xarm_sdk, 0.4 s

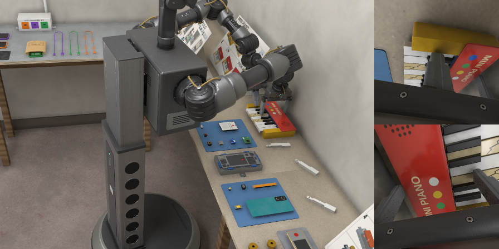R 600 -49 46, 0 0 -100, -98 21 0, 110. L 555 29 53, 9 -38 -92, 97 -18 16, 0. Base. Camera -508 -1200 1071, 40 70 -60, 90 -44 8
right.set_servo_cartesian([600.0, -49.3, 46.3, -180.0, 0.0, -102.2])
right.set_gripper_position(850)
left.set_servo_cartesian([554.8, 28.8, 53.3, 170.0, 20.5, 76.2])
left.set_gripper_position(0)
base.move(0.0, 0.0, 0.0)

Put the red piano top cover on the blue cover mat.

right.set_servo_cartesian([600.0, -48.9, 46.6, -179.9, 0.0, -102.2])
right.set_gripper_position(380)
left.set_servo_cartesian([554.7, 28.5, 53.6, 170.0, 20.5, 76.2])
left.set_gripper_position(1)
